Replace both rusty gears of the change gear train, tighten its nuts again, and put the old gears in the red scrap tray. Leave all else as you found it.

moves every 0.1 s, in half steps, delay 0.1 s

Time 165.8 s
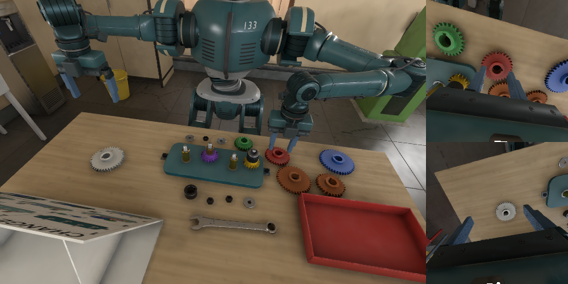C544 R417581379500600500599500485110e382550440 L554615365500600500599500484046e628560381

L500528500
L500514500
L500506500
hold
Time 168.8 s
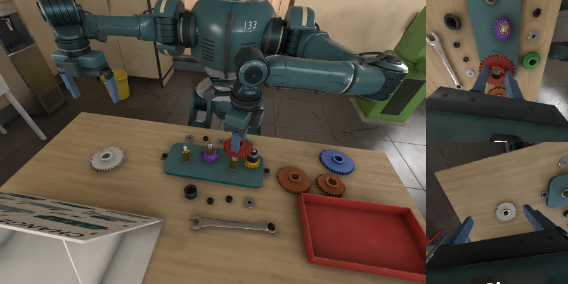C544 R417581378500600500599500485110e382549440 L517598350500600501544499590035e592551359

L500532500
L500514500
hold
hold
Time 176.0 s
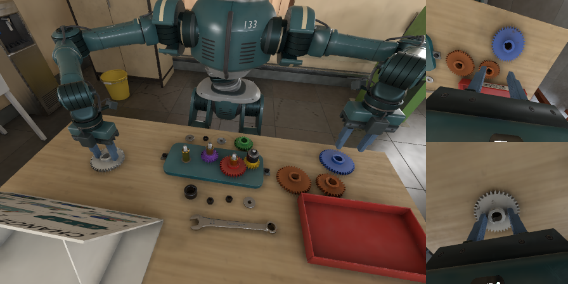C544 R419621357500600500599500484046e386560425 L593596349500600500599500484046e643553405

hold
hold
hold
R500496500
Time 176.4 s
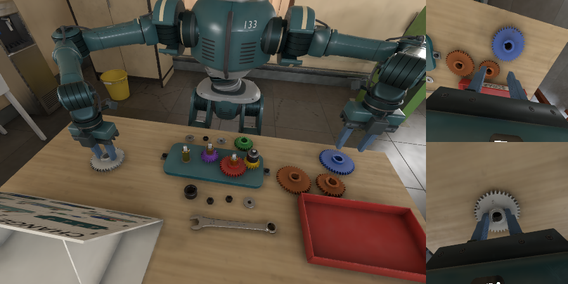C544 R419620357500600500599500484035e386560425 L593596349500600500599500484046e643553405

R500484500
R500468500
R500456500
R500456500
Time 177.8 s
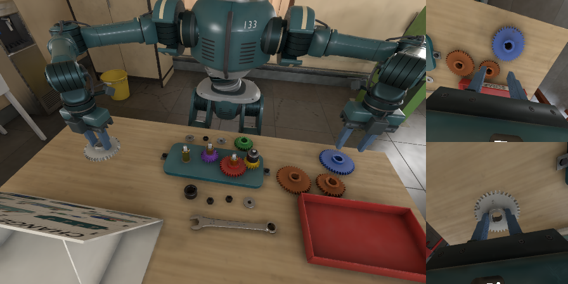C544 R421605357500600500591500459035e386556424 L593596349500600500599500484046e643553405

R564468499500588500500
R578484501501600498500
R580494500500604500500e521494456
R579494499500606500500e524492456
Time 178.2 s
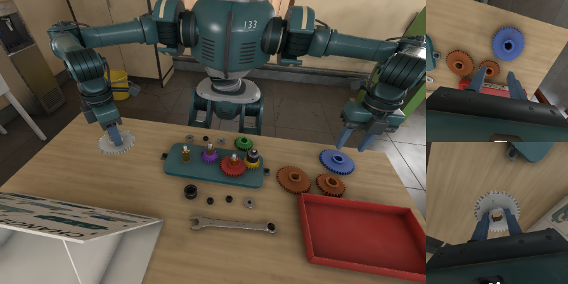C544 R434601357500600500552500415035e389555418 L593596349500600500599500484046e643553405

R578492501500606500500e528496453
R578492501500608500500e527496455
R576494499500606500500e532496454
R578494501500606500500e536496452
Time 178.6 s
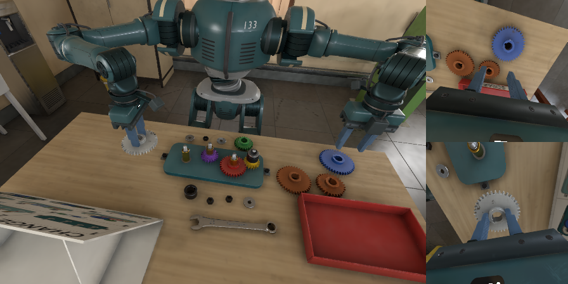C544 R450601357500600500477500403035e395554408 L593596349500600500599500484046e643554405

R585492501500606500500e541496448
R585492501500602500500e547494450
R579492499500588500500e549494451
R569494499500572500500e542496461
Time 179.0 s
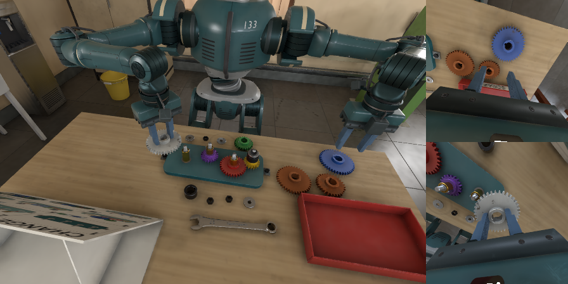C544 R470600357500600500413500450035e406553395 L593596349500600500599500484046e643554405

R550494501500548500500e531492473
R530496502500528500500 Le501498498
R514494500
R506496499500504500500
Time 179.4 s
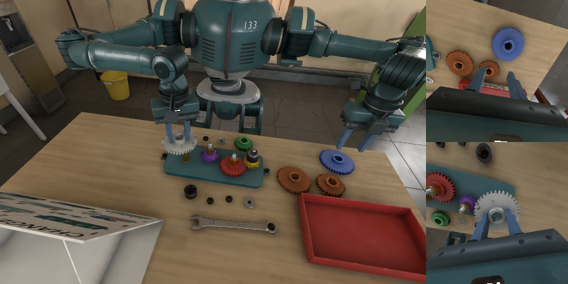C544 R477599357500600500404500473035e411552391 L593596349500600500599500484046e643554404

hold
hold
hold
R510494497500542500500
R517494493500580500500
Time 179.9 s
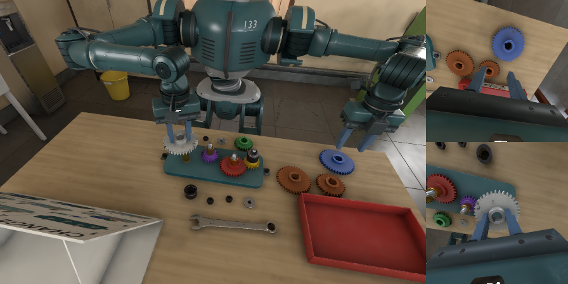C544 R478599357500600500404500473035e411552391 L593596349500600500599500484046e643553405

R517508493499584502500
R510522497499566502500
R504528501500538500500
R502524501
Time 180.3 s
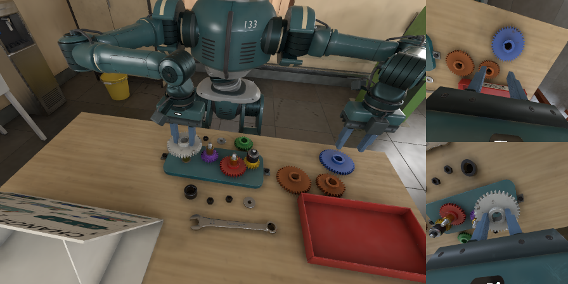C544 R481603356500600500405500530035e414553389 L593596349500600500599500484046e643553405

R500514500
hold
hold
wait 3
R499498502500502500500
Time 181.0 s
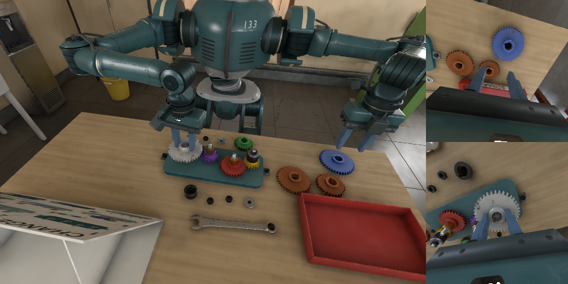C544 R481606355500600500405500532035e414554389 L593596349500600500599500484046e643553405

R499500502
R500504500
R500506500
R500506500
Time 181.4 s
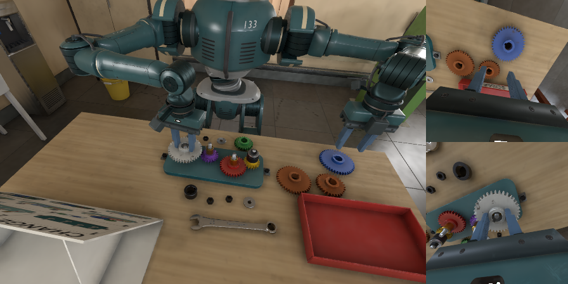C544 R481607356500600500406500533035e414555389 L593596349500600500599500484046e643553405

R500506500
R500508500
R500508500500502500500
R500506500
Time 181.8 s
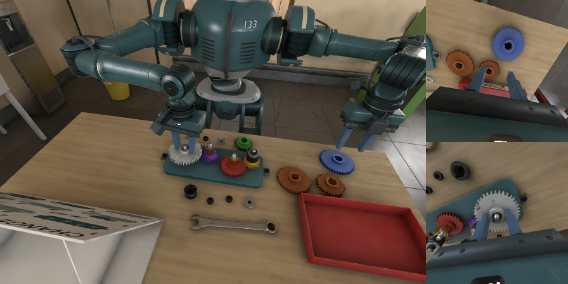C544 R481609356500600500406500533035e414556389 L593596349500600500599500484046e643553405

R500506500
R500508500
R500508500
R500508500
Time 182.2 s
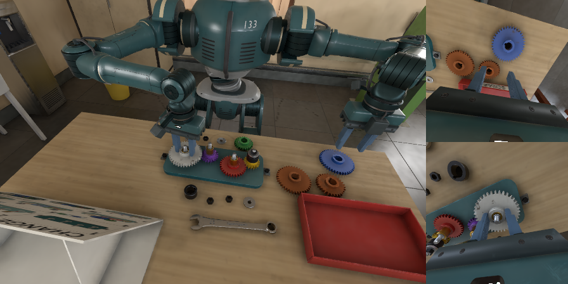C544 R481611356500600500406500534035e414557389 L593596349500600500599500484046e643553405

R500506500
R500506500
R500508500
R500508500
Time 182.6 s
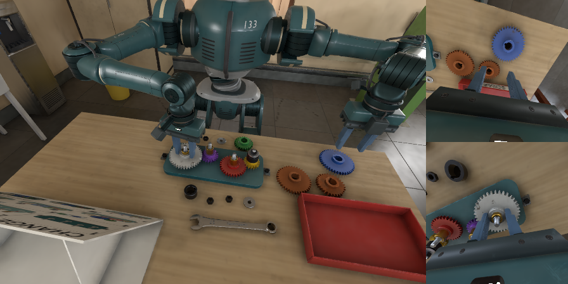C544 R481613355500600500406500534035e414558389 L593596349500600500599500484046e643553405

R500508500
R500508500
R502506501
R502506501
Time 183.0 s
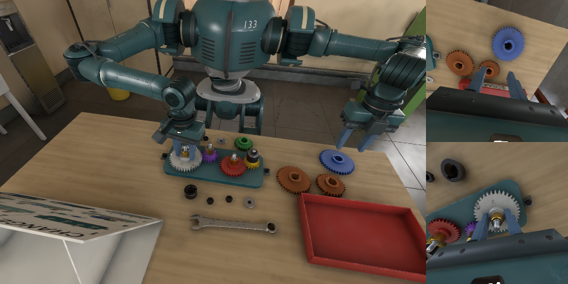C544 R481616355500600500406500534035e414559389 L593596349500600500599500484046e643553405

R500504500
R500504500
hold
hold
R500498500500500500500
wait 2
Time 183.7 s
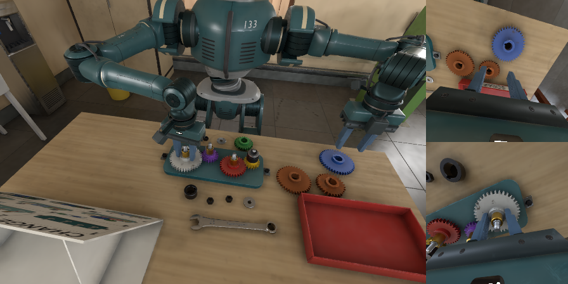C544 R481616356499600500406500534035e414560389 L593596349500600500599500484046e643553405

hold
R500496500
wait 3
R500500500500500500515
R500504500500500500511
R499506502
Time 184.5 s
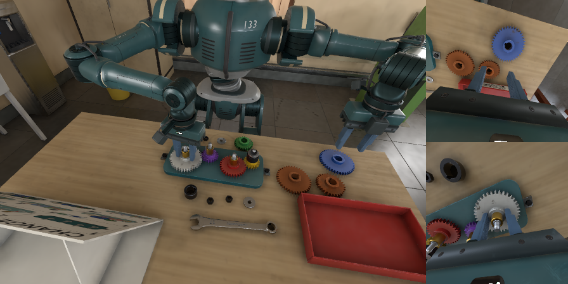C544 R481616355500600500406500534038e414560389 L593596349500600500599500484046e643553405

R499506502
R499500502 L496502502
R499482502 L481506509
R500458500 L459510517
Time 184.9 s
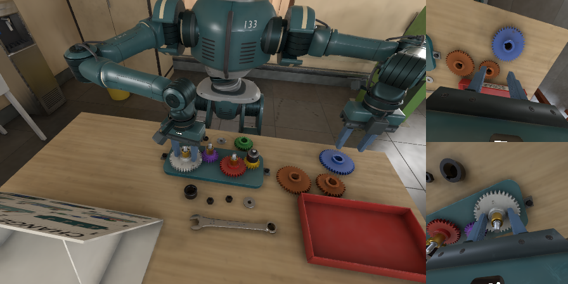C544 R481617356500600500406500534046e414560389 L593596349500600500599500484046e643553405

R500436500 L431516530
R497428500500496500500 L411524540
R485432504500488500500 L400528545
R468444511500478500500 L395526546
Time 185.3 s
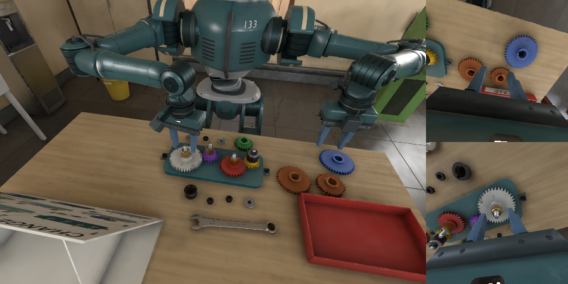C544 R480605356500600500405500533046e414554389 L580599355500600500599500484046e641555399

R443468519500470500500 L396526544
R420486524500462500500 L395528546e439512423
R401496531502450501500 L396528547
R390500535503440500500 L396526547
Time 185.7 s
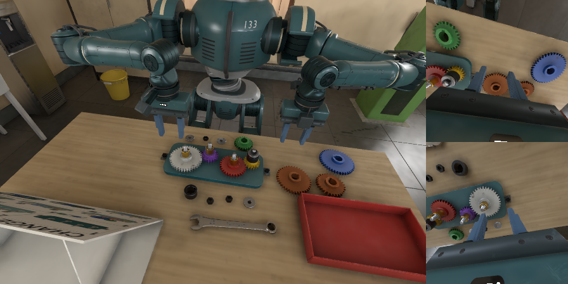C544 R469597359500600499401500512046e405551396 L558605365500600500599500484046e631558384

R389500537501434498500 L404524543
R387500536500432500500 L414522540
R388500534500430500500 L429518531500500500500
R387498536500430500500e459494603 L444516524
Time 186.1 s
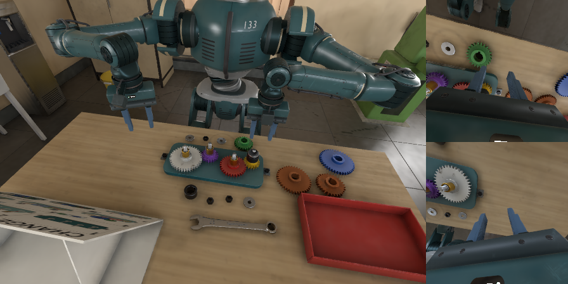C544 R446597367500600500406500467046e390553416 L537611374500600500599500484046e613562369

R387498536500432500500 L462510515
R390498535499436502500 L478506511
R394500533500442503500
R407500528502452501500 L496500502
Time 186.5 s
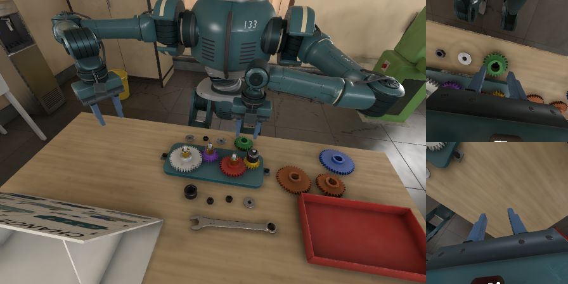C544 R421596375500600499433500426046e382553438 L529613378500600500599500484046e602564364

R422500524500464500500
R437500520500474500500
R458500515502484501500
R474498509502490501500
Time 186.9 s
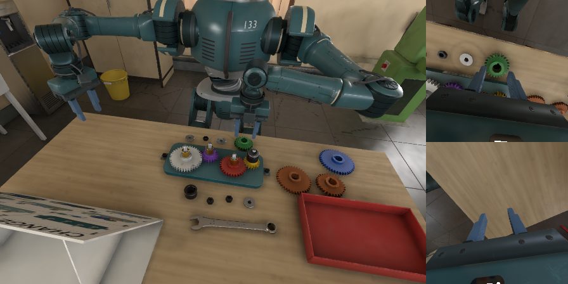C544 R404596380500600500456500410046e381553451 L528613379500600500599500484046e602565364

R488498504
hold
hold
L500504500
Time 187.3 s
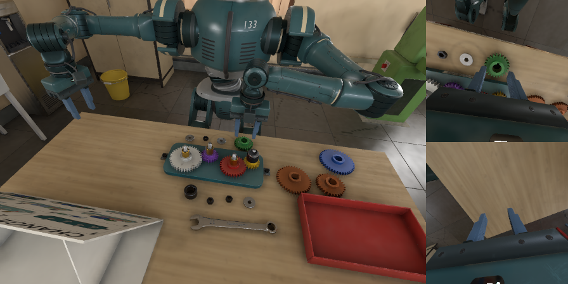C544 R401596381500600500460500408046e381553453 L528613379500600500599500484046e602565364

L500520500
L500536500
L500536500
L500526500
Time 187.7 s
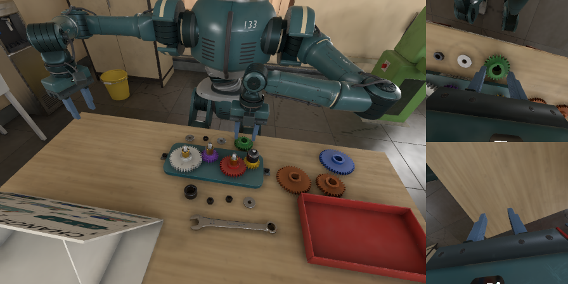C544 R401596381500600500460500408046e381553453 L528617379500600500599500484046e602567364

L500514500
hold
hold
L498502499500500500479
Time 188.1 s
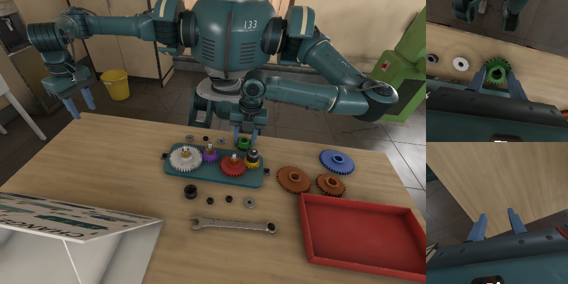C544 R401596381500600500460500408046e381553452 L528620379500600500599500484046e602569365

hold
hold
hold
hold
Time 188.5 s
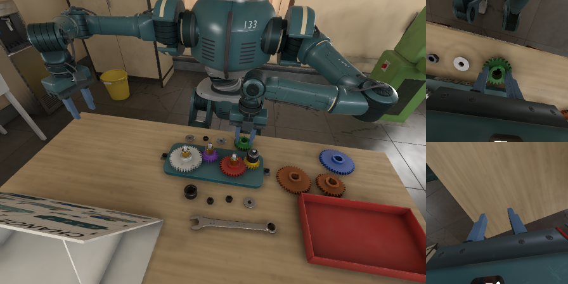C544 R401596381500600500460500408046e381553452 L528620379500600500599500483035e602569365

hold
L501494498
L501478498
L500464500
R500500500 L499460502
L499468502
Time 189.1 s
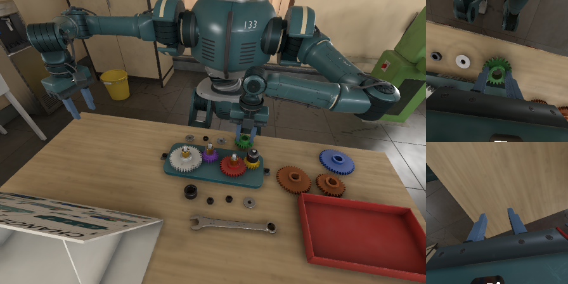C544 R401596381500600500460500408046e381553452 L528617378500600500599500484035e602567364

L500482500
hold
hold
hold
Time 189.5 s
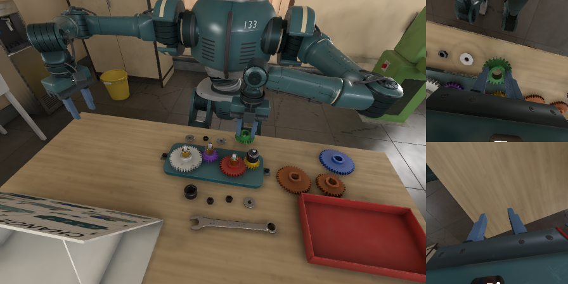C544 R401596381500600500460500408046e381553452 L528613379500600500599500484035e602564364

L498476496
L495452489
L485442465
L475448441
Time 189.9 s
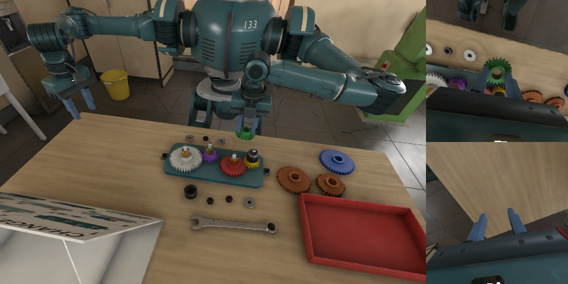C544 R401596381500600500460500408046e381553452 L527606377500600500599500483035e601562363

L465456417500502500500e475468487
L462460405
L464470409500502500500
L470486428
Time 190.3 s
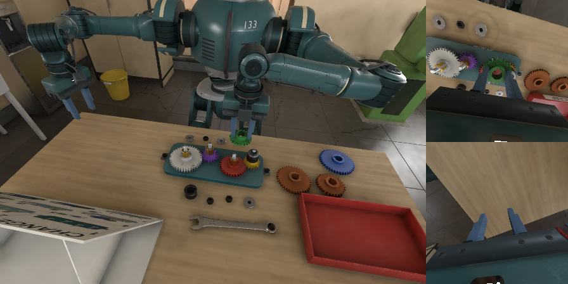C544 R401596381500600500460500408046e381553452 L520597359500600500598500483035e595556361

L479516449
L489544473
L497548490
L501534498
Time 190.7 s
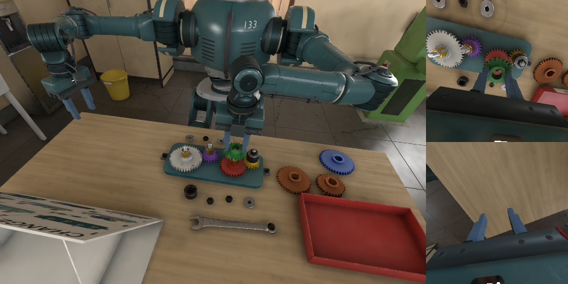C544 R401596381500600500460500408046e381553452 L516602350500600500598500482035e590557359

L502516501
hold
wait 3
L500502500
L497506500500502500500
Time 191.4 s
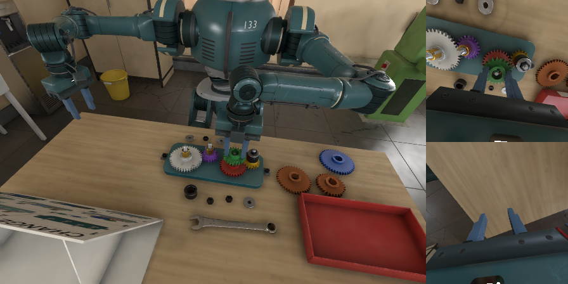C544 R401596381500600500460500408046e381553452 L516605350500600500598500482035e591559359

L499508502
L500508500
L500508500
L500510500
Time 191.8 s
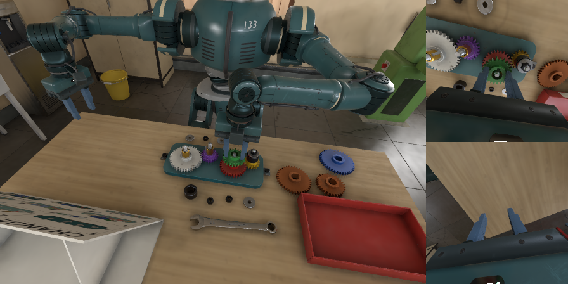C544 R401596381500600500460500408046e381553452 L516607350500600500598500481035e591560359

L500510500
L500508500
L500508500
L500508500
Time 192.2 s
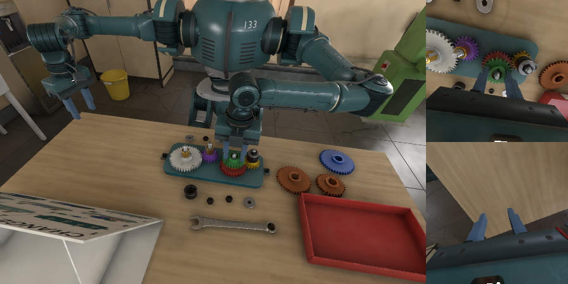C544 R401596381500600500460500408046e381553452 L516609350500600500598500481035e591561360

L500510500
L500508500
L500506500
hold
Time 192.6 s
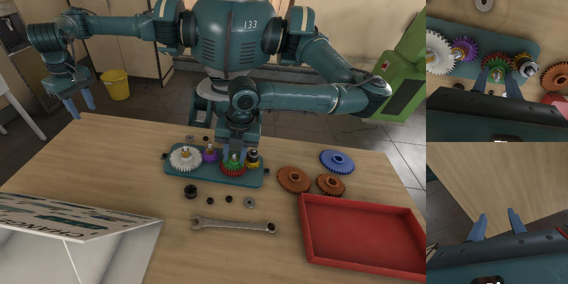C544 R401596381500600500460500408046e381553452 L516611350500600500598500481035e591562360

hold
L500500500
hold
hold
hold
L500498500
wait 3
L500500500500500500514
L500500500500500500511
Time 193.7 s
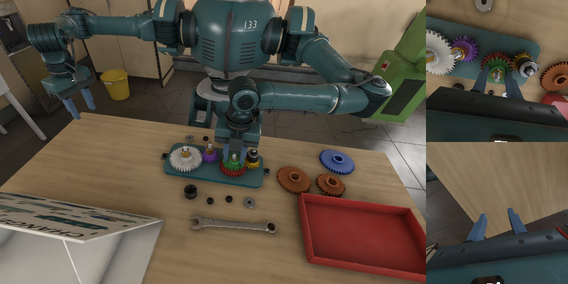C544 R401596381500600500460500408046e381553452 L516611350500600500598500481035e591562360

hold
hold
L500496500
L500478500
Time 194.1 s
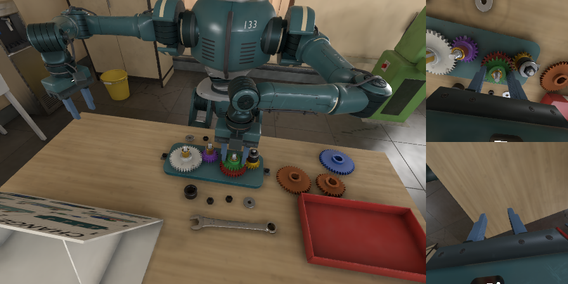C544 R401596381500600500460500408046e381553452 L516611350500600500598500481046e591562360

L502458501
L509440501
L520438502
L547462506
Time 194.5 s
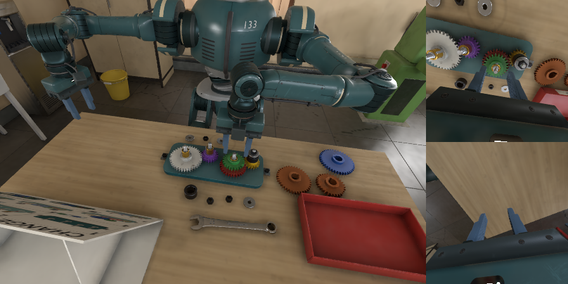C544 R401596381500600500460500408046e381553452 L517601350500600500598500481046e591558359

L575494508
L601514512
L616520515
L625524517
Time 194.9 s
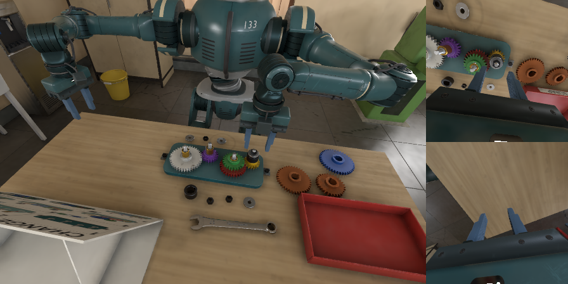C544 R401596381500600500460500408046e381553452 L535600352500600500598500481046e605557364

L626524515
L625524514
L623524515
L625524517
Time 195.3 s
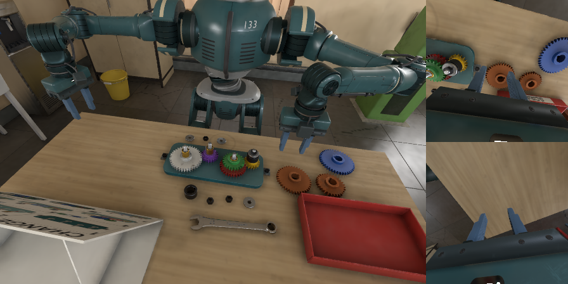C544 R401596381500600500460500408046e381553452 L561605355500600500598500481046e628559381

L623524515
L616522513
L607520514
L592516511
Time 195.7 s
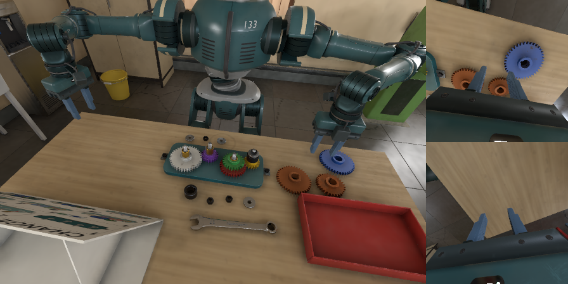C544 R401596381500600500460500408046e381553452 L589611359500600500598500481046e645556409

L572512509
L550508506
L529506503
L513504502
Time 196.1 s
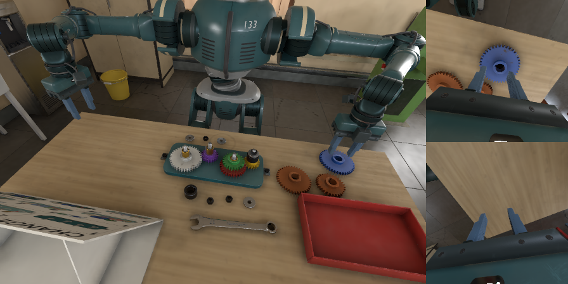C544 R401596381500600500460500408046e381553452 L601613360500600500598500481046e648553419

L504502501
hold
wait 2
L501518498
L503536500
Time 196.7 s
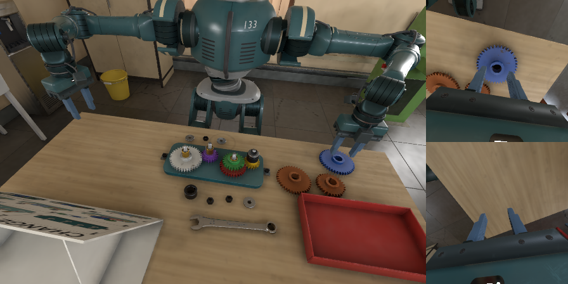C544 R401596381500600500460500408046e381553452 L601613360500600500598500481046e648553419

L502536501
L500526500
L500514500
L500506500
